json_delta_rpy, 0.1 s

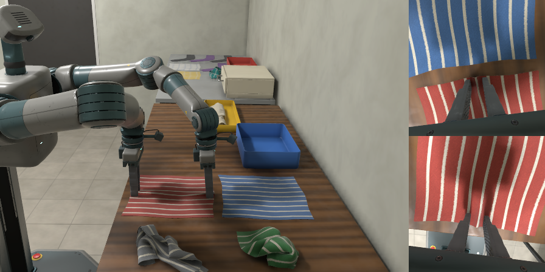R 448 -120 14, 0 0 -100, -1 -100 0, 28. L 699 -125 14, 8 0 -100, -1 -100 0, 25. Base. Camera 654 -1266 676, 2 93 -37, 100 -1 2

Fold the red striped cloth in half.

{"right": {"position": {"x": 0.4, "y": 0.6, "z": 0.0}, "grip": 0.19}, "left": {"position": {"x": -0.4, "y": 0.1, "z": 0.0}, "rotation": {"roll": -0.1, "pitch": -0.1, "yaw": 0.0}, "grip": 0.18}}
